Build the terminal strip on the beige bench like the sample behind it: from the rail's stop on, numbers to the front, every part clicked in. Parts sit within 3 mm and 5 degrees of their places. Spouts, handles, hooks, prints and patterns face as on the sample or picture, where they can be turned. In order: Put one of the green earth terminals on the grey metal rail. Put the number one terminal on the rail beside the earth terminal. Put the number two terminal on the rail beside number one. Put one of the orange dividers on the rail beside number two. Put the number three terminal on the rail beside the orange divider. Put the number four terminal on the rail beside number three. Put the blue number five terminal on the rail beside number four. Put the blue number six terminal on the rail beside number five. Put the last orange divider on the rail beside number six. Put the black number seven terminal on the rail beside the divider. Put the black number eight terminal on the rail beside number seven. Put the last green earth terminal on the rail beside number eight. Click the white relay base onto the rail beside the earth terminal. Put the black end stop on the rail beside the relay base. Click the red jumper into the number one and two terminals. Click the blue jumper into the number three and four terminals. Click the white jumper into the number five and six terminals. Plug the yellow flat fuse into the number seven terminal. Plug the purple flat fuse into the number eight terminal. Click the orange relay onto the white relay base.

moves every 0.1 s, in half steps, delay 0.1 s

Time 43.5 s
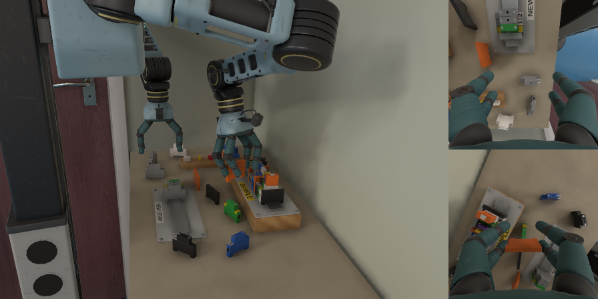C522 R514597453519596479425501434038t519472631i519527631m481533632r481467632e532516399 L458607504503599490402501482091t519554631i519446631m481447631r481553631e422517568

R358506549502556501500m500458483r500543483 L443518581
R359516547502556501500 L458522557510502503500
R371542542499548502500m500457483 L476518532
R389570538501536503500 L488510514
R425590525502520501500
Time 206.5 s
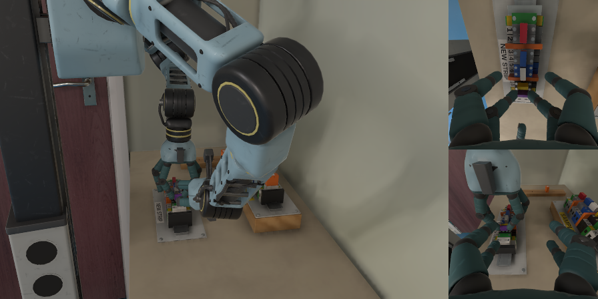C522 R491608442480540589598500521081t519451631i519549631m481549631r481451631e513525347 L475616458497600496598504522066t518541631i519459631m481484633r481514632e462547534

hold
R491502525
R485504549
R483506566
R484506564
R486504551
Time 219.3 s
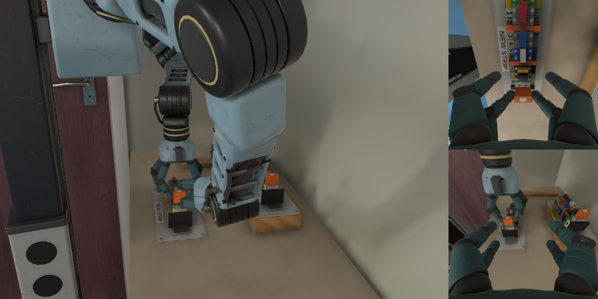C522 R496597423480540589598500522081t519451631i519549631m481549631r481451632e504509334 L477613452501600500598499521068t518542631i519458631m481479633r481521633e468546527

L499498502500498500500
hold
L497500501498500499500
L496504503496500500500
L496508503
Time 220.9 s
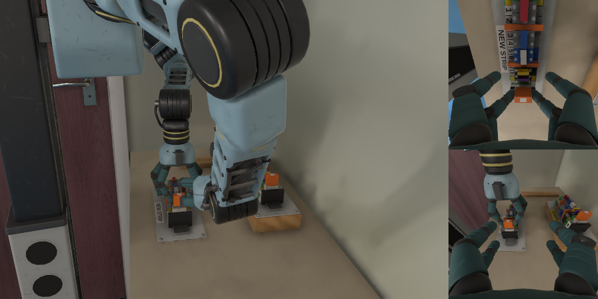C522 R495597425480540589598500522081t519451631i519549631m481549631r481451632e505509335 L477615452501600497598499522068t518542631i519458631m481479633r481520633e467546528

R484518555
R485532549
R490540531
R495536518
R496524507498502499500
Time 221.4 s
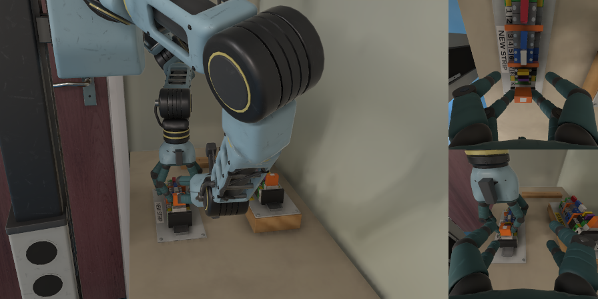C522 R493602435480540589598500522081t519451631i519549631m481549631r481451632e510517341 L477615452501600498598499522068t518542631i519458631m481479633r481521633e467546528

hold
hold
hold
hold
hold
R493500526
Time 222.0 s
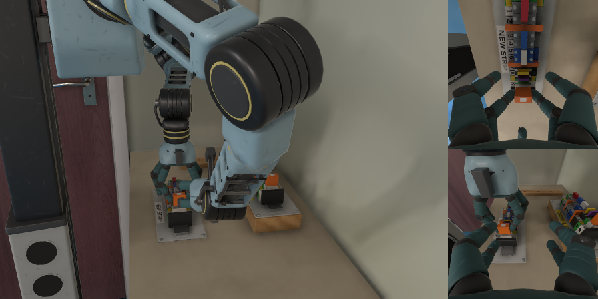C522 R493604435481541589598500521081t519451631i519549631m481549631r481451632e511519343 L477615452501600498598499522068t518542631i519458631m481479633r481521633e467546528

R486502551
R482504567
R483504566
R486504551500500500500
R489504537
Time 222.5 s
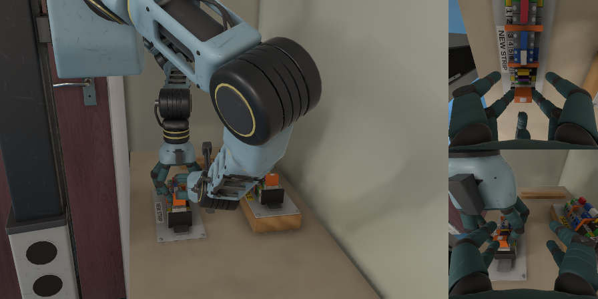C522 R490605446481541589598500521081t519451631i519549631m481549631r481451632e512525347 L477615452501600498598499522068t518542631i519458631m481479633r481521633e467546528

R492506523
R496508512
R497510505 L497504501
R497512501 L497508501
hold
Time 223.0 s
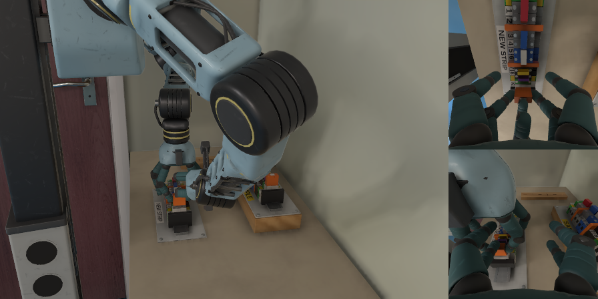C522 R489607450481541589598500521081t519451631i519549631m481549631r481451632e512529350 L477615452501600498598499522068t518542631i519458631m481479633r481521633e467546528

hold
Rr500501499
L500504500
hold
hold
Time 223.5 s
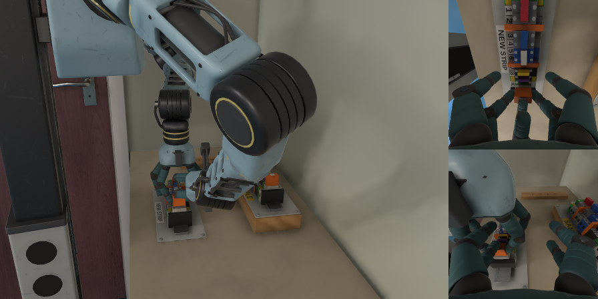C522 R489607450481540589598501521081t519451631i519549631m481549631r481451631e512529350 L476615452501600497598499522068t518542631i519458631m481479633r481520633e466546528

R500508500 L499506502m500506499r500494499
R500514500 L499508502
R499518497 L499510502
R500520496 Lm500507498
Rr500503501 Lm500508498r500496499
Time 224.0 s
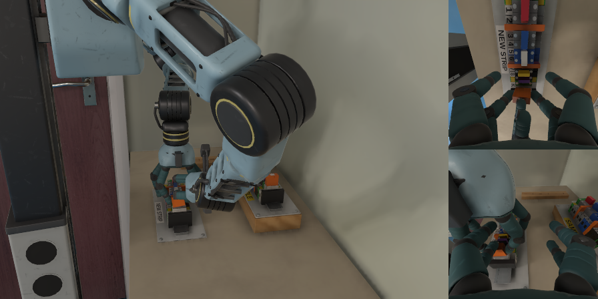C522 R489609450480540589598502521081t519451631i519549631m481549631r481448630e513530351 L476616452501600497598500522068t518542631i519458631m481477633r481519633e466547528

R502514496r500505502
Rr500506502
hold
Rr500507502
R501510498r500508502
R503498499
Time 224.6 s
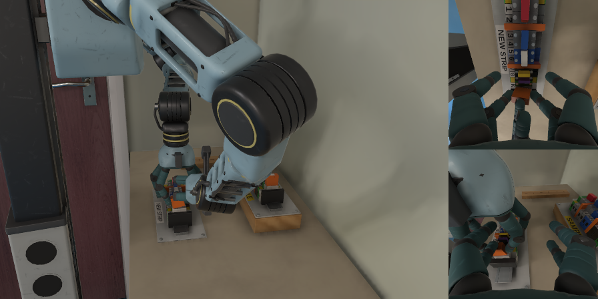C522 R489609450480540589598504521081t519451631i519549631m481549631r481448630e513530352 L476617452501600498598499522068t518542631i519458631m481477633r481519632e466547528

R503484499r500509502
R505476491
R506472476r500508501
R509474450r500500499
R515472426r500496499
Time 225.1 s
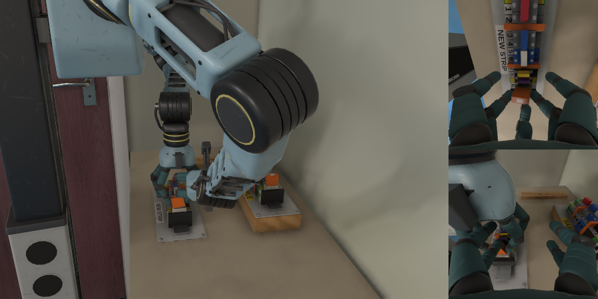C522 R490606448481541589598501521081t519451631i519549631m481549631r481455632e512528349 L476617452501600497598500521068t518542631i519458631m481477633r481519632e466547528

R521464402r500495499
R522458396
R515466422
hold
hold
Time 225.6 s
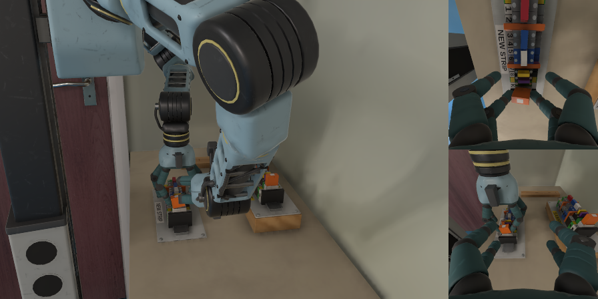C522 R494599429481541589598500521081t519451631i519549631m481549631r481452631e507513338 L476617452501600498598500522068t518542631i519458631m481477633r481519632e466547528

hold
hold
R495500518 L499500502
R492502532 L500498500
R490510540
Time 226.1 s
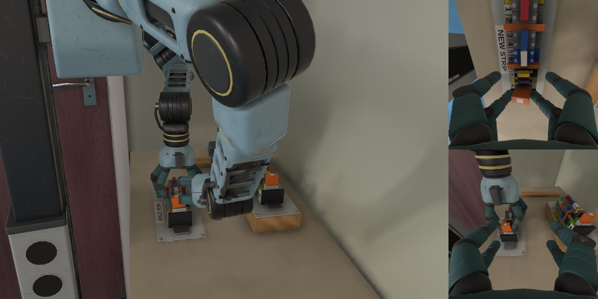C522 R494598429481541589598500521081t519451631i519549631m481549631r481452631e507512337 L476617452501600498598500522068t518542631i519458631m481477633r481519632e466547528

R491520538 L499498502
R493534526
R494540515500500500500
R496530507
hold
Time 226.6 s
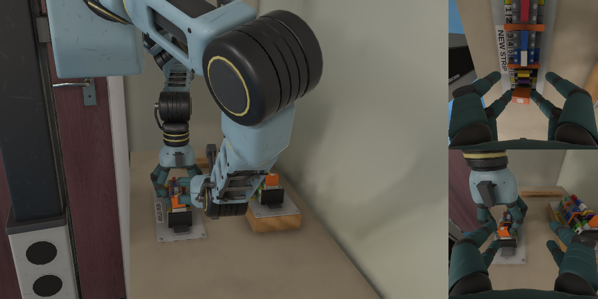C522 R493603435480540589598500521081t519451631i519549631m481549631r481452631e511519342 L476616452501600498598500522068t518542631i519458631m481477633r481519632e466547528

hold
hold
R491504525
R485508549
R483508566
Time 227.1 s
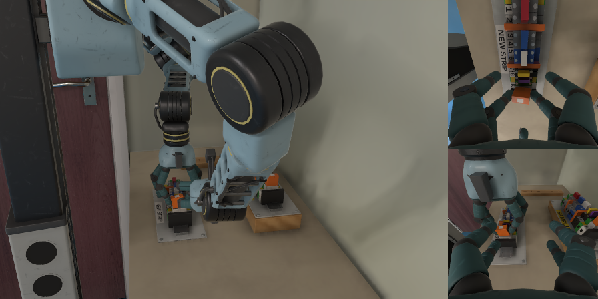C522 R492605438481540589598500521081t519451631i519549631m481549631r481452631e511521344 L476616452501600498598499522068t518542631i519458631m481477633r481519633e466547528

R484506564
R488504552
R489504537
R492506523
R496508512
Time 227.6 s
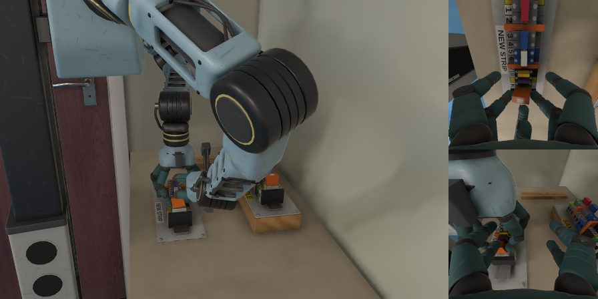C522 R490607449480540589598500521081t519451631i519549631m481549631r481452631e512528349 L476616452501600498598500522068t518542631i519458631m481477633r481519633e466547528

R497512505 L500502500
R499512502
hold
L499502502
hold
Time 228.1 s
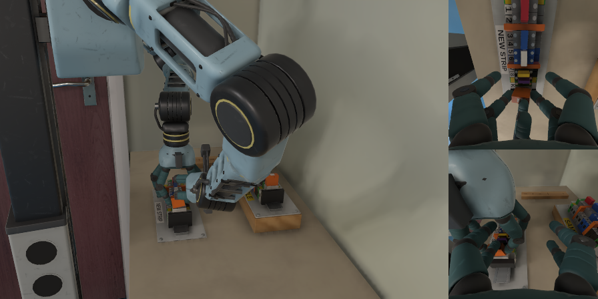C522 R489608450480540589598501521081t519451631i519549631m481549631r481451631e512530351 L476617452501600498598499522068t518542631i519458631m481477633r481519633e466547527

Rr500499500
hold
R498506499
R499512497 L500504500m500506499
R499518497 L500506500
R497524496
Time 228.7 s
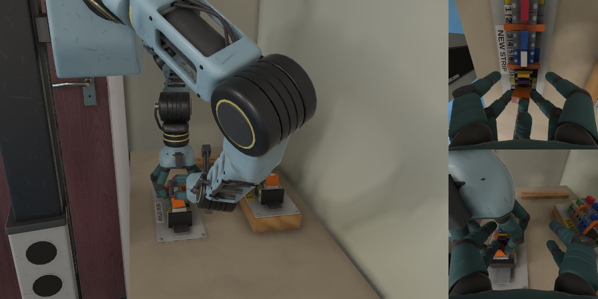C522 R489609450480540590598502521081t519451631i519549631m481549631r481451631e513530351 L476617452501600497598500522068t518542631i519458631m481477633r481519632e466547528

R498528495 L500506500
R498528495
hold
Rr500497501
hold
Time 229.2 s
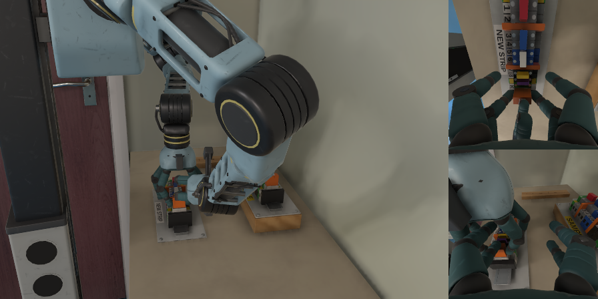C522 R489609451479539590598505521081t519451631i519549631m481549631r481453631e514531353 L477618452501600498598500522068t518542631i519458631m481478633r481520633e466547527

Rr500496501
R498520495r500495501
R498506495
R497492494r500494501
R499484486r500494500
R503478474
R509472450r500498499
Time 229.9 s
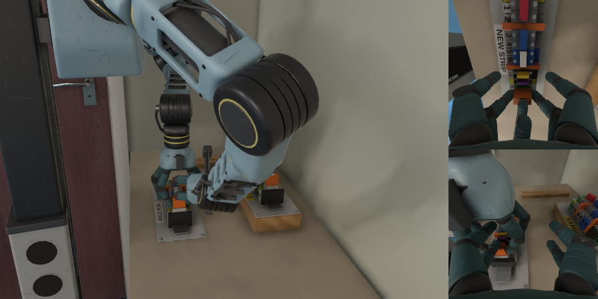C522 R489609450480541589598503521081t519451631i519549631m481549631r481450632e513530351 L477618452501600498598500522068t518542631i519458631m481478633r481520633e466547527

R514472428r500502500 L497500501
R521464402r500503500
R523458394
R515466422500500500500
hold
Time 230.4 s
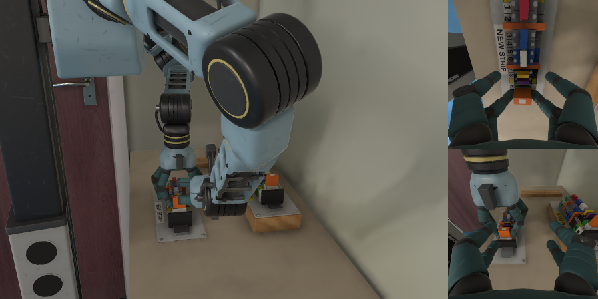C522 R493602433481541589598500521081t519451631i519549631m481549631r481450631e509517340 L477618452501600498598500522068t518542631i519458631m481478633r481520633e466547527

R499494490
hold
hold
hold
hold
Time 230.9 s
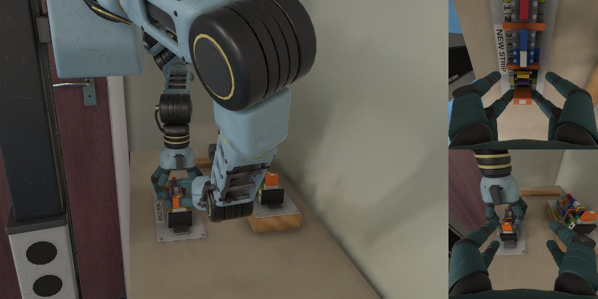C522 R494599428481541589598500521081t519451631i519549631m481549631r481450631e507513337 L477618452501600498598500522068t518542631i519458631m481478633r481520633e466547527

L497502501m500502499r500498499
Lm500499500r500499500
L497500501t500502500i500498500m500498500r500502500
L497492501t500505500i500495500m500496500r500504500
L497478501t500511500i500489500m500485498r500516498
L499460502t500511500i500489500m500473498r500530498
L499436502t500505500i500495500m500477498r500525498
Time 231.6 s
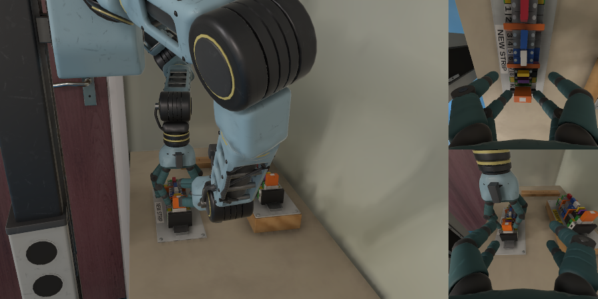C522 R494599428481541589598500521081t519451631i519549631m481549631r481450631e507513337 L477616452501600498598499522082t518549631i519452631m481470633r481528632e466547528

L497414501t500498500i500502500m500485499r500516499
L497402501t500495500m500495499r500505499e526472507
L497400501
L497414501i500502500
L497432501
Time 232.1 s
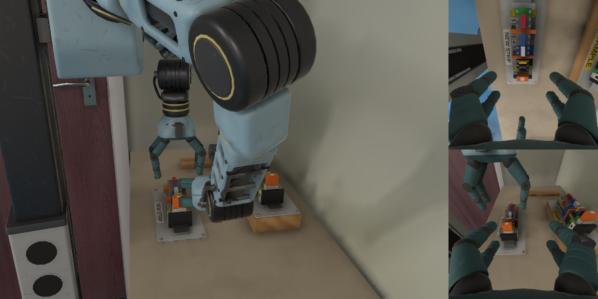C522 R494599428481541589598500521081t519451631i519549631m481549631r481450631e507513337 L477597452501600497598499522082t518549631i519451631m481452631r481548631e470542530

L497460501
L497480501
hold
hold
hold
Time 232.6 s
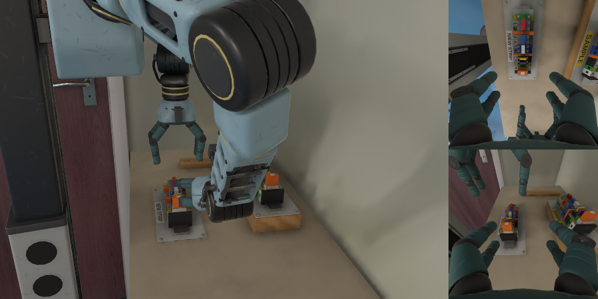C522 R494599428481541589598500521081t519451631i519549631m481549631r481450631e507513337 L477590452501600498598499522081t518549631i519451631m481452631r481548631e472540529

hold
hold
hold
hold
hold
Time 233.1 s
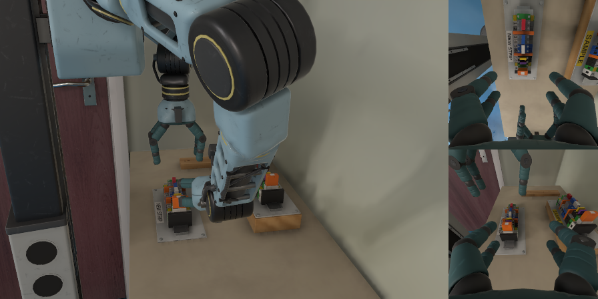C522 R494599428481541589598500521081t519451631i519549631m481549631r481450631e507513337 L477590452501600498598500522081t518549631i519452631m481452631r481548631e472540529

hold
hold
hold
hold
hold
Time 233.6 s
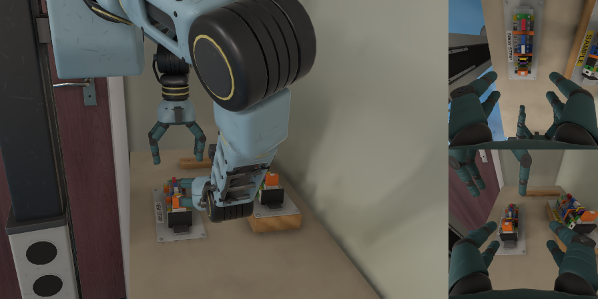C522 R494599428481541589598500521081t519451631i519549631m481549631r481450631e507513337 L477590452501600498598500522081t518549631i519452631m481452631r481548631e472540529

done
